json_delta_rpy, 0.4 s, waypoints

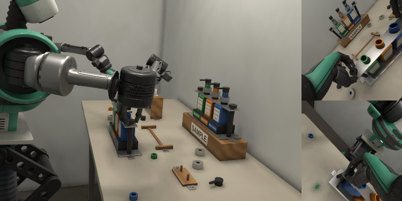R 401 -143 937, 0 0 -100, -100 -2 0, 25, tips 15 26 125, 24 65 126, 6 66 126, -10 40 66, -22 39 60. L 462 124 938, 0 0 -100, -88 47 0, 27, tips 15 -26 124, 24 -68 125, 6 -68 125, -10 -40 65, -21 -39 59. Base. Camera -45 -1045 1293, 48 83 -27, 87 -49 6

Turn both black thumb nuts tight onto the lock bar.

{"right": {"position": {"x": -0.9, "y": -0.1, "z": 0.0}, "rotation": {"roll": 0.0, "pitch": 0.0, "yaw": -11.9}, "grip": 0.08, "thumb": {"thumb_x": 0.9, "thumb_y": 16.7, "thumb_z": -4.5}, "index": {"index_x": -1.0, "index_y": -6.2, "index_z": -2.3}, "middle": {"middle_x": 0.0, "middle_y": -7.8, "middle_z": -2.5}, "ring": {"ring_x": 0.0, "ring_y": 0.0, "ring_z": -4.6}, "little": {"little_x": 1.5, "little_y": 0.0, "little_z": -4.1}}, "left": {"position": {"x": -0.5, "y": 0.6, "z": -1.0}, "rotation": {"roll": 0.0, "pitch": 0.1, "yaw": -13.4}, "grip": 0.21, "thumb": {"thumb_x": -0.1, "thumb_y": -5.8, "thumb_z": -0.9}, "index": {"index_x": -0.9, "index_y": 3.9, "index_z": -0.6}, "middle": {"middle_x": -0.2, "middle_y": 3.2, "middle_z": -0.7}, "ring": {"ring_x": 0.0, "ring_y": 0.1, "ring_z": -0.1}, "little": {"little_x": 0.0, "little_y": -0.4, "little_z": -0.3}}}
